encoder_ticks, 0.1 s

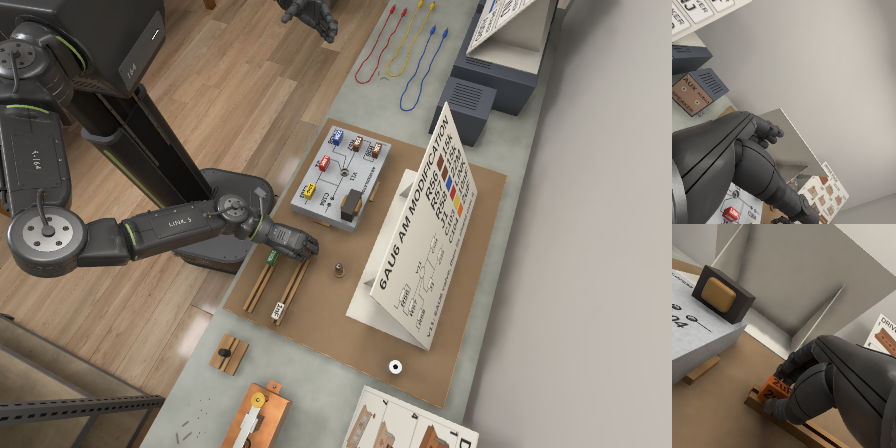R joints 74 63 -110 106 -4 -44 112, 569 -296 44, 39 7 -92, 91 -16 38, 16, tips 13 21 105, 20 50 106, 6 49 106, -8 34 56, -18 33 50. L joints 28 54 -32 131 39 -24 128, 492 84 327, 17 -98 12, -97 -14 18, 81, tips 13 10 103, 18 -89 104, 3 -89 105, -11 -90 102, -24 -88 86. Torso joints 767. Base. Camera 714 -563 820, -12 40 -91, 97 23 -2
2894,2767,796,3251,1998,1545,3324,16,13,21,105,20,50,106,6,49,106,-8,34,56,-18,33,50,2370,2665,1687,3538,2494,1773,3505,81,13,10,103,18,-89,104,3,-89,105,-11,-90,102,-24,-88,86,767,0,0,2048

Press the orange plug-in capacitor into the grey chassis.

2893,2767,796,3251,1998,1545,3324,0,13,32,102,19,44,104,5,47,104,-8,34,54,-18,33,49,2370,2665,1687,3538,2494,1773,3505,81,13,10,103,18,-89,104,3,-89,105,-11,-90,102,-24,-88,86,767,0,0,2048
